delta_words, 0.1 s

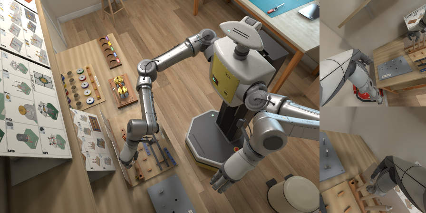R -226 1037 300, 0 100 0, -58 0 -81, 13, tips 15 30 134, 17 71 135, 7 47 80, -11 44 71. L 176 776 178, 0 100 0, 77 0 64, 104, tips 9 10 133, 25 -112 135, 6 -113 136, -11 -113 131. Base. Camera 2061, -7 85 52, 100 8 0

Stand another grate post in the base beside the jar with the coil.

R down 7 tipaway 0 open 1t500500500i500500500m500500500r500500500 L right 0 close 1t500499501i500500500m501501499r500500500 B500500500
